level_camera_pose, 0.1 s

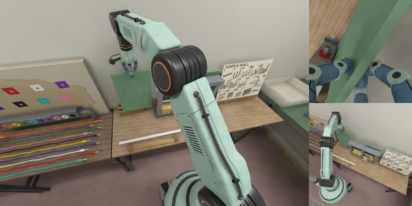R -134 378 543, -2 100 8, -20 -8 98, 5, tips 0 -19 146, 6 3 145, -4 4 145. Base. Head -12 50. Camera 759, 0 77 64, 100 0 0
R466594386498600508480492598005t500500500i500500500m500500500 B500500500 E500500

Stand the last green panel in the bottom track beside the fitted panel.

R468594386498600508480492598035t500530481i467480467m533479466
